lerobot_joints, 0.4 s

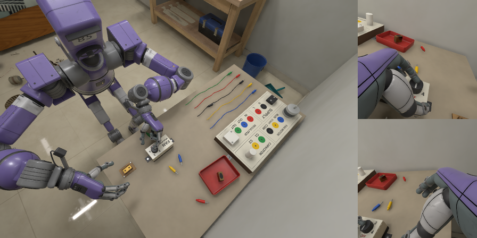R joints 110 68 -58 107 -84 51 -128, 575 -179 139, 1 73 -69, 100 -1 0, 84, tips 15 -3 124, 21 96 126, 4 97 125, -13 97 122. L joints 103 32 -66 132 25 -93 126, 532 -17 76, 36 -63 -69, -87 -48 -2, 26, tips 15 -18 124, 18 -74 125, 7 -43 74, -10 -40 66. Torso joints 252. Base. Camera 784 -109 752, -34 35 -87, 66 75 4
{"right_j1.pos": 110.2, "right_j2.pos": 68.2, "right_j3.pos": -58.0, "right_j4.pos": 107.1, "right_j5.pos": -84.1, "right_j6.pos": 50.9, "right_j7.pos": -127.7, "right_grip.pos": 88, "right_thumb_x.pos": 14.9, "right_thumb_y.pos": -3.0, "right_thumb_z.pos": 124.2, "right_index_x.pos": 21.2, "right_index_y.pos": 96.0, "right_index_z.pos": 125.8, "right_middle_x.pos": 4.4, "right_middle_y.pos": 96.6, "right_middle_z.pos": 125.5, "right_ring_x.pos": -12.5, "right_ring_y.pos": 97.4, "right_ring_z.pos": 121.9, "left_j1.pos": 103.1, "left_j2.pos": 32.0, "left_j3.pos": -66.3, "left_j4.pos": 131.8, "left_j5.pos": 25.2, "left_j6.pos": -92.7, "left_j7.pos": 126.4, "left_grip.pos": 27, "left_thumb_x.pos": 15.0, "left_thumb_y.pos": -17.9, "left_thumb_z.pos": 124.4, "left_index_x.pos": 17.9, "left_index_y.pos": -74.0, "left_index_z.pos": 124.8, "left_middle_x.pos": 6.6, "left_middle_y.pos": -43.2, "left_middle_z.pos": 74.3, "left_ring_x.pos": -10.0, "left_ring_y.pos": -40.4, "left_ring_z.pos": 65.6, "t1.pos": 251.7, "forward.pos": 0.0, "left.pos": 0.0, "turn_left.pos": 0.0}

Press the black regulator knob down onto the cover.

{"right_j1.pos": 110.3, "right_j2.pos": 68.2, "right_j3.pos": -57.9, "right_j4.pos": 107.2, "right_j5.pos": -84.1, "right_j6.pos": 51.0, "right_j7.pos": -127.6, "right_grip.pos": 88, "right_thumb_x.pos": 15.2, "right_thumb_y.pos": -3.8, "right_thumb_z.pos": 124.3, "right_index_x.pos": 21.2, "right_index_y.pos": 96.5, "right_index_z.pos": 125.9, "right_middle_x.pos": 4.4, "right_middle_y.pos": 97.2, "right_middle_z.pos": 125.5, "right_ring_x.pos": -12.6, "right_ring_y.pos": 98.0, "right_ring_z.pos": 121.8, "left_j1.pos": 104.5, "left_j2.pos": 31.2, "left_j3.pos": -64.1, "left_j4.pos": 131.4, "left_j5.pos": 29.6, "left_j6.pos": -94.6, "left_j7.pos": 125.4, "left_grip.pos": 27, "left_thumb_x.pos": 15.7, "left_thumb_y.pos": -17.5, "left_thumb_z.pos": 124.4, "left_index_x.pos": 14.2, "left_index_y.pos": -75.5, "left_index_z.pos": 125.0, "left_middle_x.pos": 6.6, "left_middle_y.pos": -43.2, "left_middle_z.pos": 74.4, "left_ring_x.pos": -10.0, "left_ring_y.pos": -40.6, "left_ring_z.pos": 64.9, "t1.pos": 251.2, "forward.pos": 0.1, "left.pos": -0.1, "turn_left.pos": 0.0}
